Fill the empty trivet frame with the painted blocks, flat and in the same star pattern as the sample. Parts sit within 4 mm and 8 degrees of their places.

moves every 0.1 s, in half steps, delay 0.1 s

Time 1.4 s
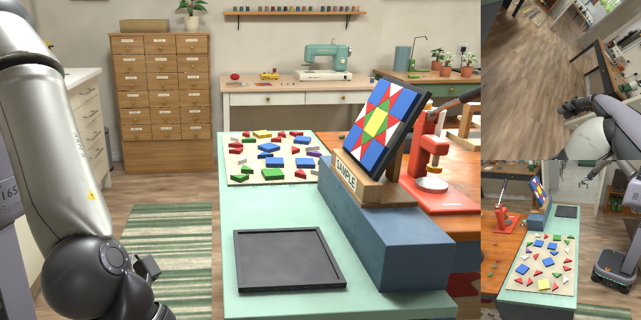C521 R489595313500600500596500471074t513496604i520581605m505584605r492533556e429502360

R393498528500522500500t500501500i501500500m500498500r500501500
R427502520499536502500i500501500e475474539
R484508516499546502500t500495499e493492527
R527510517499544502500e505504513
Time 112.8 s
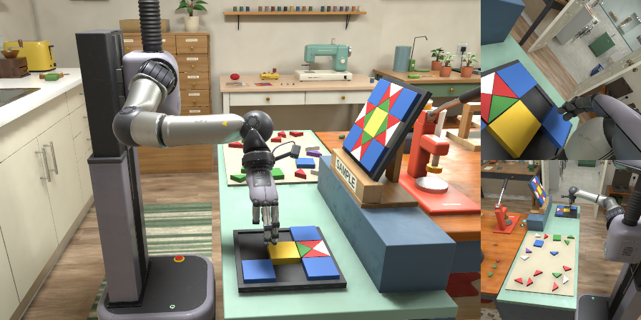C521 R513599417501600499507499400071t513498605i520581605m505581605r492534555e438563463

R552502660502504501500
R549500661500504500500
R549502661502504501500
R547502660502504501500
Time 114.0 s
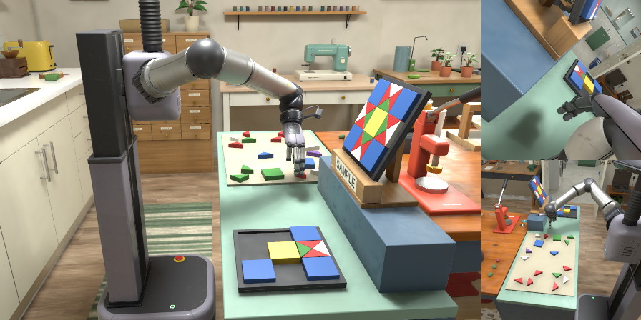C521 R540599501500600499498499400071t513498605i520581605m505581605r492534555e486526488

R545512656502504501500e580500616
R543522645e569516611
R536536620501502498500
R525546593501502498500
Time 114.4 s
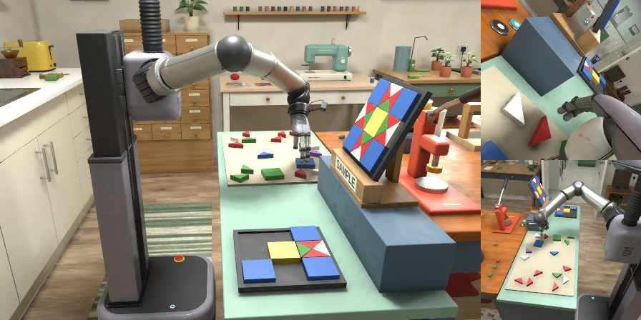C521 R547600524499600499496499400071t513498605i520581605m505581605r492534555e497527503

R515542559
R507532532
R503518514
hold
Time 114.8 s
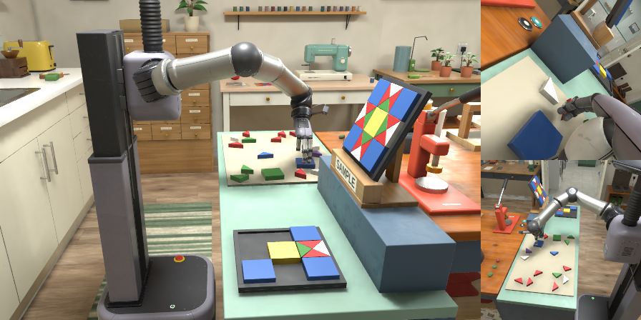C521 R551607537500600500495500400071t513498605i520581605m505581605r492534555e502532514

hold
hold
R500514500t500504500i500496500m500496500
R500526500t500505500i500495500m500495500
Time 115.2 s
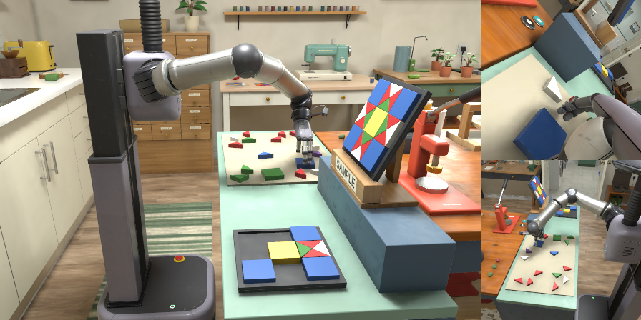C521 R551608537500600500495500400070t513498605i520581605m505581605r492534555e503532515

R500526500t500505500i500495500m500495500
Rt500505500i500495500m500495500
Rt500505500i500495500m500495500
Rt499505500i500495500m500495500
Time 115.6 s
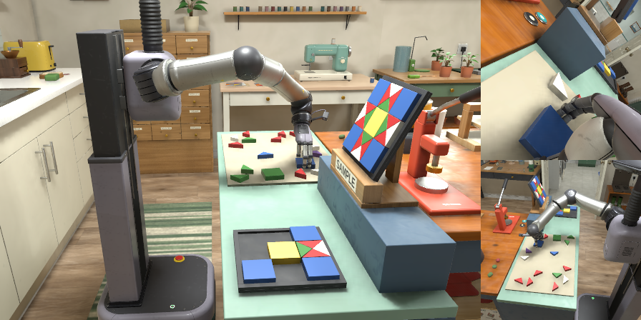C521 R551612537500600500495500400058t513504605i520574605m505574605r492534555e503534516

Rt499501500i500495500m500495500
Rt500502500i500499500m500499500
Rt501508500i500498500m500498499r500500499
Rt501513500i500496500m500497499r500500497
Rt501513499m500495499
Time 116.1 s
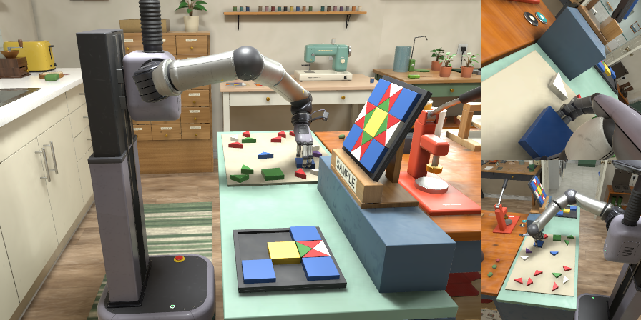C521 R551612537500600500495500400055t513505604i520572605m505572605r492534555e503534516

Ri500494500m500494499
R499494502i500493500r500500498
R499484502r500500498
R495468497r500500498e491482484
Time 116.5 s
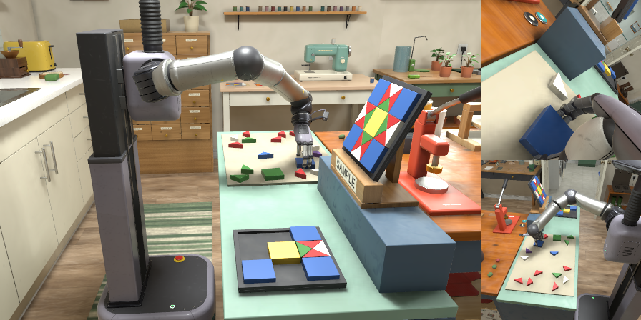C521 R551611537500600500495500400053t513506604i520572605m505572605r492534552e503533516

R490454486
R482446463500502500500t501512500i499494500m500494500r500500498
R471446436500504500500
R459458405500506500500e450464411
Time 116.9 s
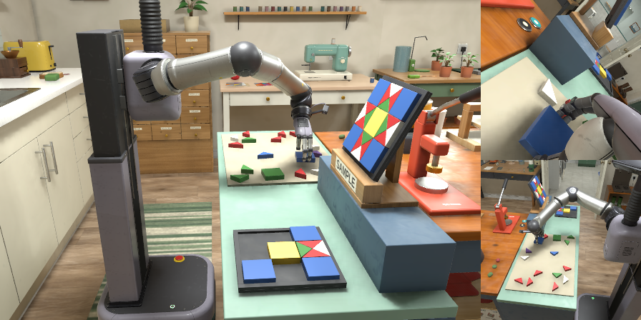C521 R550604533500600500495500400053t513506604i520572605m505572605r492534550e500528509

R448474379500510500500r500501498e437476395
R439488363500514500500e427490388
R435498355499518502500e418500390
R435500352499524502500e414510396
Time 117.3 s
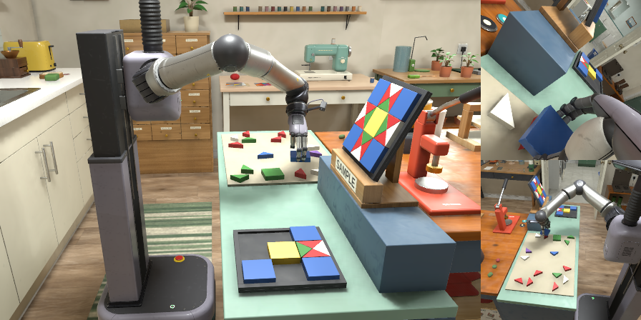C521 R541599512501600500489500401053t513506605i520572605m505572605r492535548e488526490

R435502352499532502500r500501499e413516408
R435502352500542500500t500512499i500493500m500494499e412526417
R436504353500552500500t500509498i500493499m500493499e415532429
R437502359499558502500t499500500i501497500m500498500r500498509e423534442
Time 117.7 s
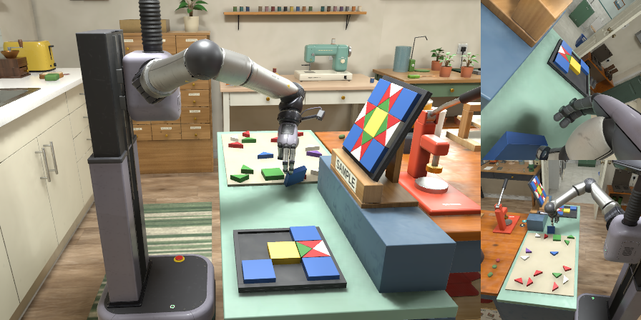C521 R531599490500600501473501404036t514518604i519566605m505566605r492535547e477528478

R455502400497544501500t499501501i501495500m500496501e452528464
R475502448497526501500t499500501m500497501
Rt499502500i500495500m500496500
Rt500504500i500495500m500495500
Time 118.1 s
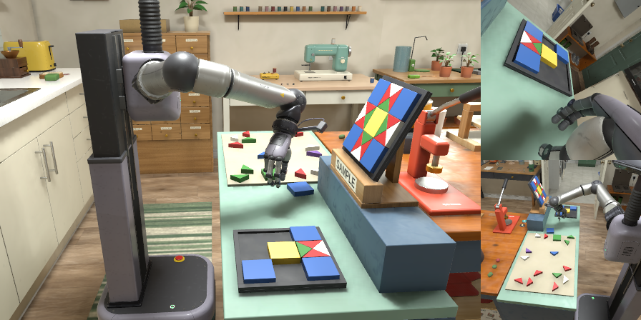C521 R523599470500600500448501415027t513521604i520559605m505560605r492533555e467534471

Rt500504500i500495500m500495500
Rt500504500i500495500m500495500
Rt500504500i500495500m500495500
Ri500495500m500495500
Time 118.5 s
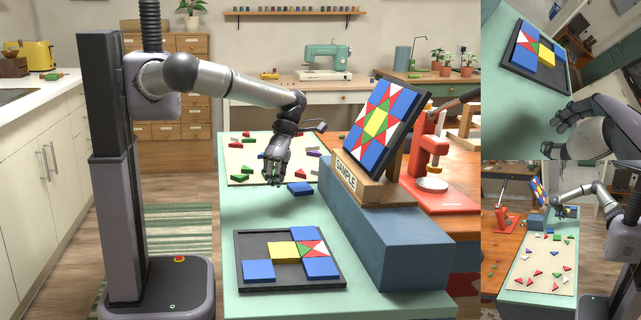C521 R523599470500600500447500415017t513525604i520553605m505555605r492533556e467534471

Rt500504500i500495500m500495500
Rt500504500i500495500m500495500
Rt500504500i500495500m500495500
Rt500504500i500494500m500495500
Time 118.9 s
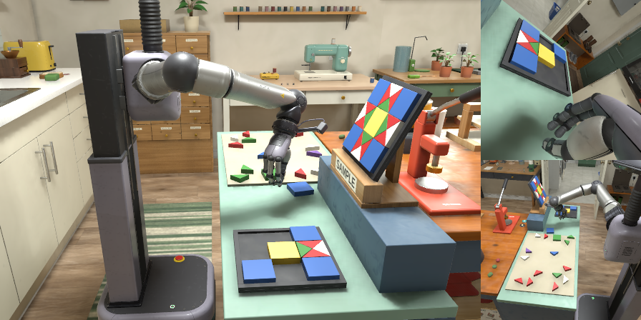C521 R523599470500600500447500415007t513529604i520548605m505549605r492533556e467534471

Rt500504500m500495500
R501502503500498500500t500494500i499506500m500507500
R503502507500494500500t500485500i501520501m500517500
R509502516500486500500t500477500i501526500m500523500
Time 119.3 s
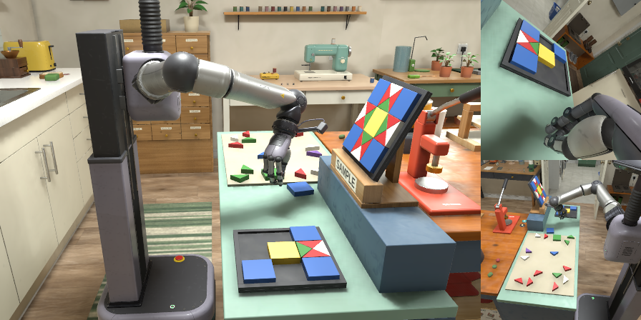C521 R523599470500600500448500415005t513529605i520546606m505548605r492533556e467533471

R518500527500476500500t500474500i500528499m500527500
R527500538500464500500t500479500i499521499m500521500
R538500551500450500500
R542502559500442500500
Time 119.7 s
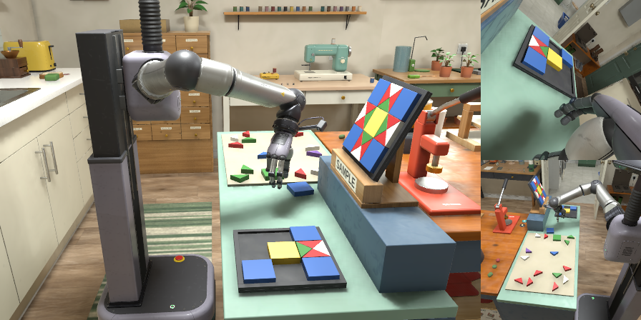C521 R526599475500600500461500408064t513502605i520578606m505578606r492533556e469531473

R546502564500436500500
R545504565500436500500e519488515
R544512562500436500500e520496514
R542524559500442500500
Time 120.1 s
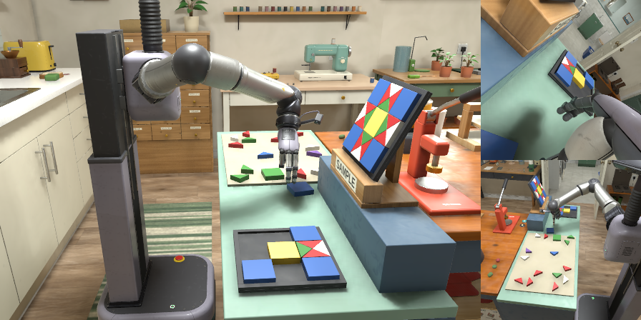C521 R533599484500600500493500400070t513498605i520581606m505581606r492533556e473529475

R535538548501452498500
R525546537501464498500
R514542522501478498500
R506530512
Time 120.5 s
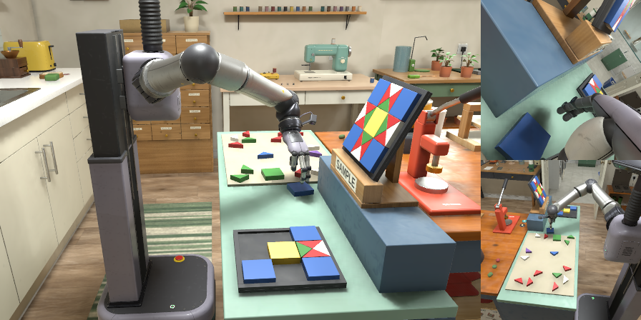C521 R540605492500600500523500403070t513498605i520581606m505581606r492533556e477530478

hold
hold
hold
R499508502m500499500
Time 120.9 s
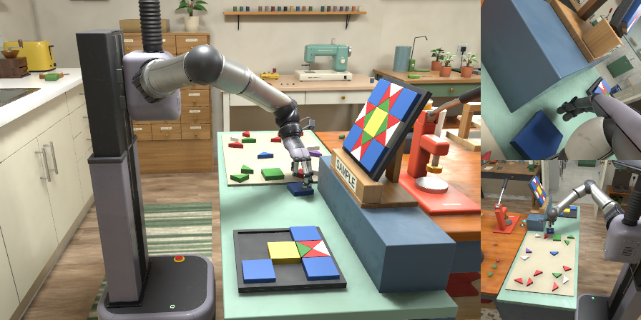C521 R541608494500600500528500404070t513498605i520581606m505581606r492533556e478530479

R500514500500502500500t500501500
R500518500t500506501i500498500m500497500r500500499
R500518500499502502500t500499500i500501500m500500499r500501500
R499518502t500503500i500499500m500498500r500500499
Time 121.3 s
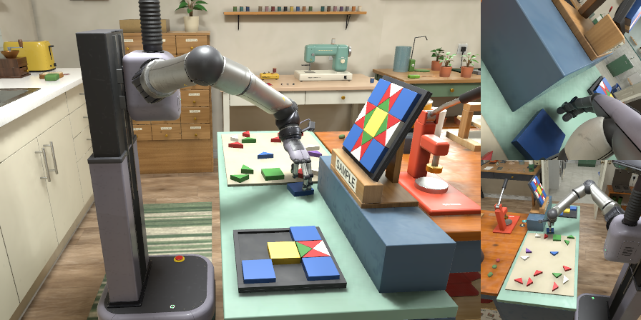C521 R541610494500600500527500404066t513501605i520580606m505579606r492534555e479531479

R499518502500502500500t500500499i500498500m500499500r500500501
R499518502t500501500i500499500m500498500r500499500
R499516502t500505500i500497500m500496500r500500499
Rt500501500i500501500m500499500r500501500
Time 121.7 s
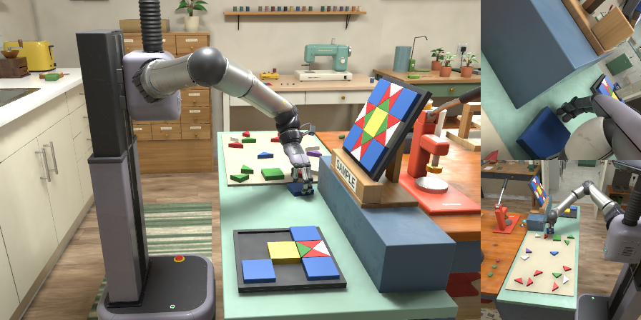C521 R541613494500600500526500403064t513501605i520579606m505577605r492533556e481532480

Rt500505500i500499500m500498500r500501499
Rt499497500m500502500r500500501
hold
hold
hold
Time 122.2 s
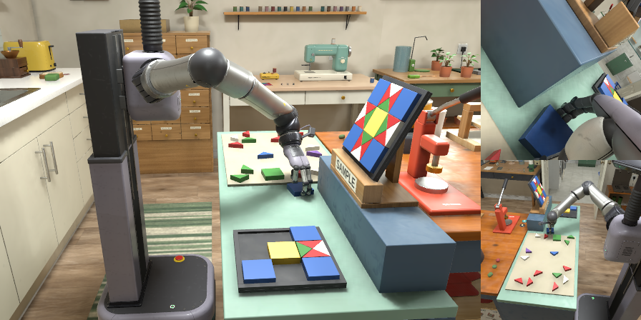C521 R541614494500600500526500403063t512502605i520578606m505577605r492534556e481532480

Rt500502500i500497500m500495500
hold
Ri500497500m500495500
R502502501t500502500i500497500m500495500
Ri500497500m500495500
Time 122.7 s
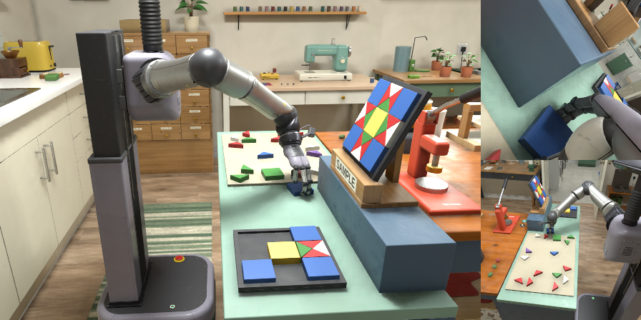C521 R541614494500600500526500403058t513503605i520575606m505573605r492534556e481532480

Rt500502500i500497500m500498500
Rt500498500i500497500m500501500
Ri500497500
Ri500496500
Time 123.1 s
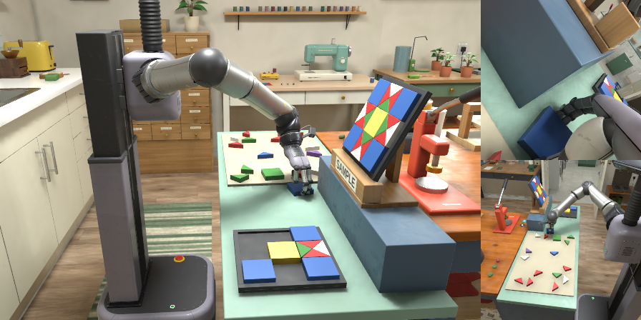C521 R541614494500600500526500403056t512502605i520571606m505571605r492534556e481532480

Rt500498500
Ri500499500
Rt500503500m500498499r500500499
Rt501508500i500497499m500495499r500500498
Rt501512500i499496499m500494499r500500497
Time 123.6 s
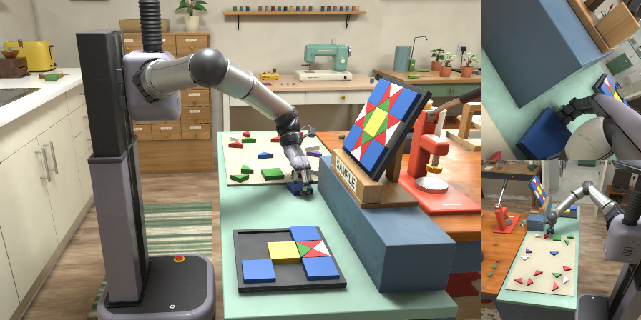C521 R541614494500600500526500403055t512502605i520569606m505570605r492534555e481532480

R499500502i499495500
Rt500511500i499493500m500494500r500500498
Rr500500498
Ri500492499m500494499r500500498
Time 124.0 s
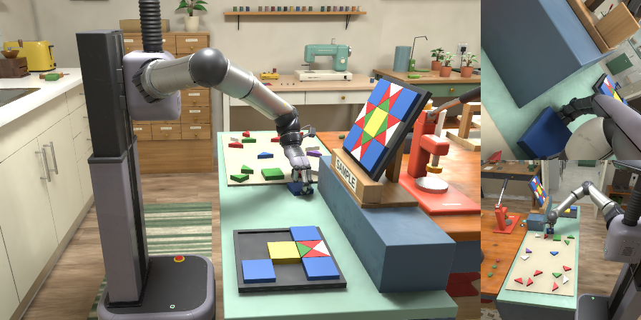C521 R541614494500600500526500403053t513503605i520569606m505569605r492534552e481532480

R499500502i500493499r500500498
R499490502
R497476501t500512500r500500498
R491458492
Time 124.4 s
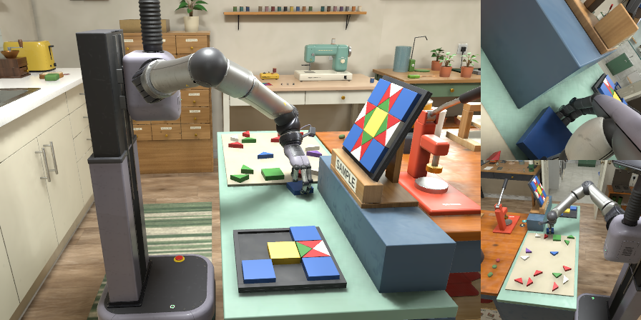C521 R541613494500600500526500403053t512502605i520568605m505568605r492534550e481532480

R484444477498502499500
R472438449498504499500r500501498e433496456
R459438423500506500500e412518441
R442456394499508502500
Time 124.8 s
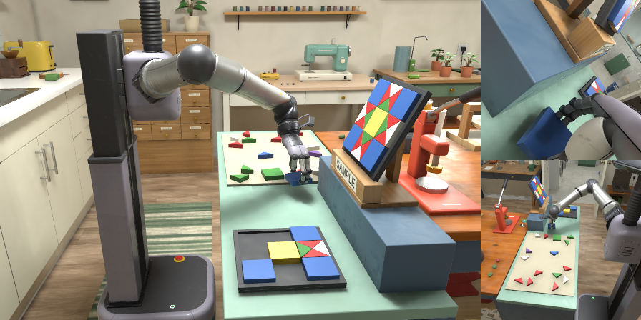C521 R538604488500600500525500403053t512502605i520568605m505568605r492534548e475530476

R431474374500510500500
R424490364500512500500t501512500r500501500
R423500361500512500500e370660463
R422504360499512502500e390658490
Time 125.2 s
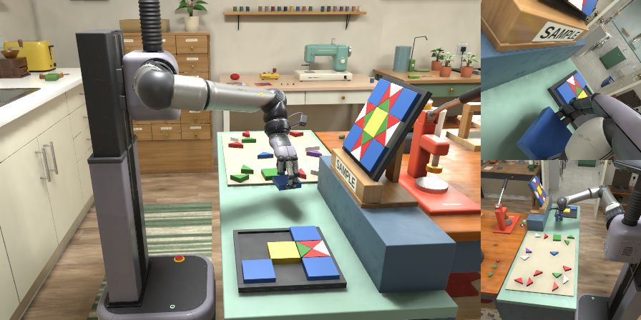C521 R525598464501600501519501402053t512502605i520568605m505568605r492536547e448550463

R419506354496512502500
R420510356496514502500
R424518364497512501500
R437530388497510501500
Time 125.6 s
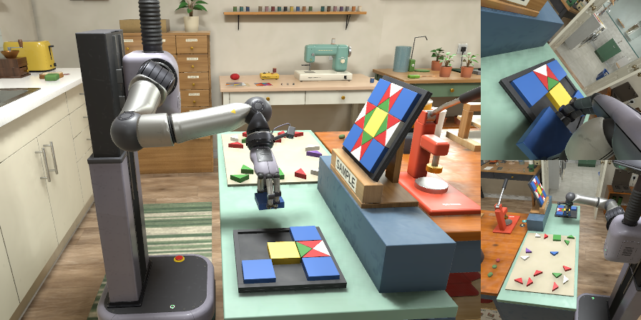C521 R512600440500600501512501401053t512502605i520568605m505568605r492536547e434569465

R451538413497508501500
R470536445
R484528470
R494516488
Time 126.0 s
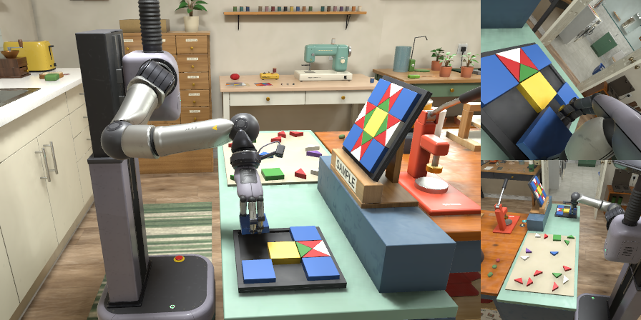C521 R506605428500600500508500400053t512502605i520568605m505568605r492536547e430572466

hold
hold
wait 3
R503502502
hold
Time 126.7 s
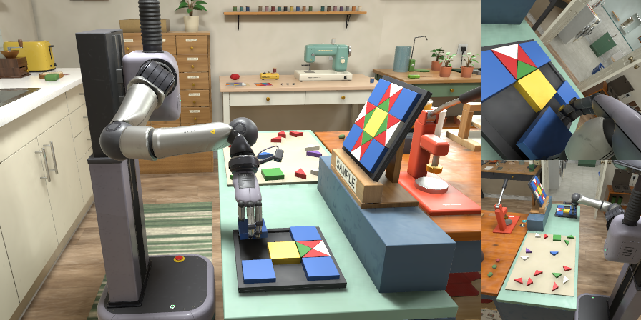C521 R505606427500600500508500400053t512502605i520568605m505568605r492536547e429572466

R502500504
hold
R501500503
hold
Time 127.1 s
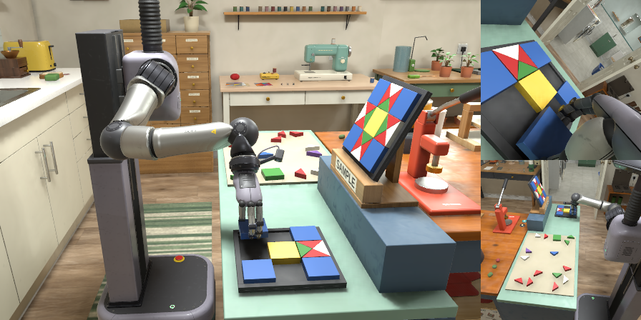C521 R506606427500600500508500400053t512502605i520568605m505568605r492536547e429572466

hold
R502502501500502500500
R500506500
R500510500500504500500
R500514500
R500514500
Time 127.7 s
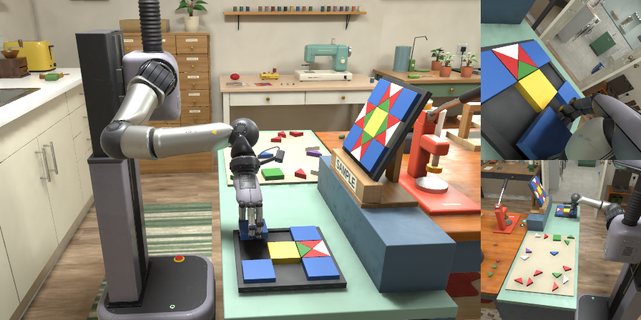C521 R506607427500600500507500400053t512502605i520568605m505568605r492536547e429572466

R500512500
R500512500
R500512500
R500512500
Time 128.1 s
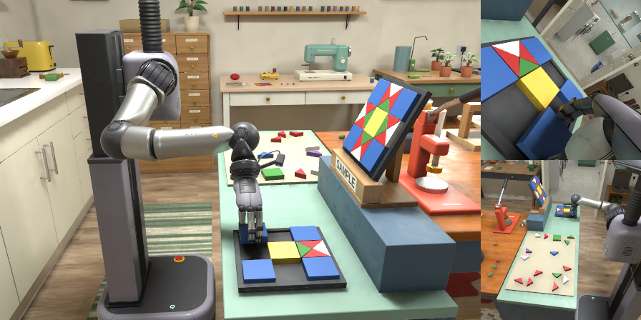C521 R506609427500600500506500400053t512502605i520568605m505568605r492536547e429572466

R500510500
R501508503
R501506503
hold
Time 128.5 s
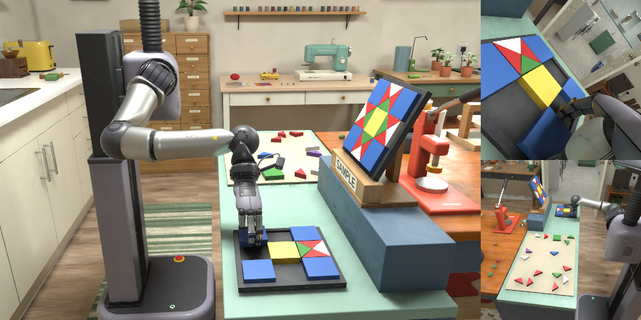C521 R506611427500600500506500400053t512502605i520568605m505568605r492536547e429572466

hold
hold
Rt501509500i500496500m500496499
R502498501t500503500i500499500m500499500
Rt500499500i500501500m500501500
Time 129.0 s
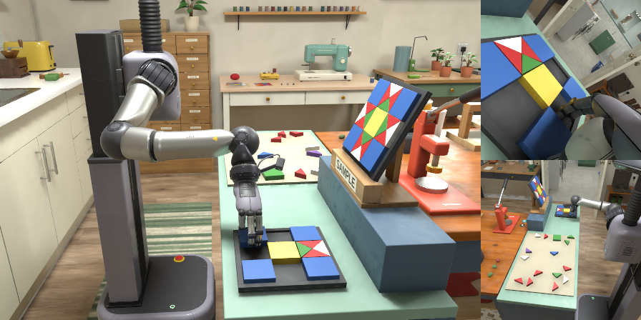C521 R506611427500600500506500400053t512502605i520568605m505568605r492536547e429572466

R502496501t500498500i500502500m500502500
R499486502t500497500i500503500m500503500e502504501
R499470502t500496500i500504500m500504500
R499460502i500509500m500509500r500499504
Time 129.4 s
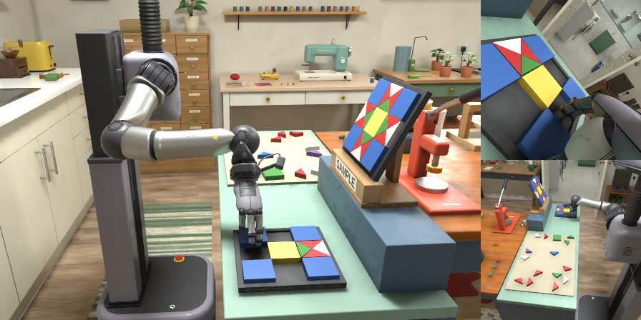C521 R506610427500600500506500400059t512499604i520571605m505571605r492536547e429573466

R501458503t500501500r500498505
R501470503r500498505
Rr500499504
Rr500500503
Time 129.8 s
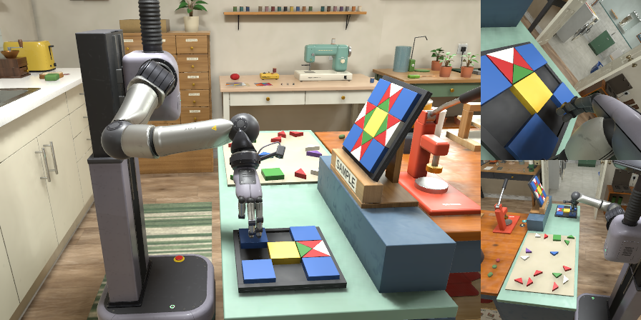C521 R506603427500600500506500400067t513499604i520578605m505579605r492534552e430572466

hold
hold
R506492512500506500500t500509500i500492500m500491500r500500501
R512482528500514500500t500512500i500488500m500488500
R524466556500526500500t500512500i500489500m500488500e535454485
